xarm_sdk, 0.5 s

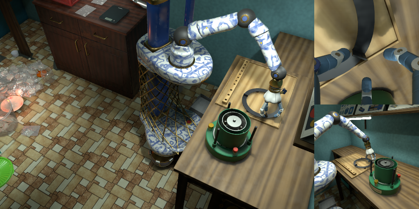R 602 175 60, 21 -16 -96, 76 -60 27, 60, tips 0 -38 147, 33 19 146, -33 19 147. Base. Camera 1014 -939 1340, -51 40 -76, 62 78 0
arm.set_servo_cartesian([601.7, 174.7, 60.2, 164.5, -0.1, 51.9])
arm.set_gripper_position(358)
arm.move_thumb(0.0, -37.9, 146.8)
arm.move_index(33.0, 19.1, 146.3)
arm.move_middle(-32.6, 18.9, 146.6)
base.move(0.0, 0.0, 0.0)

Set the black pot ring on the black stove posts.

arm.set_servo_cartesian([600.7, 174.4, 31.2, 164.5, 0.0, 51.1])
arm.set_gripper_position(296)
arm.move_thumb(0.0, -31.5, 146.8)
arm.move_index(29.0, 17.1, 146.3)
arm.move_middle(-28.6, 15.9, 146.6)
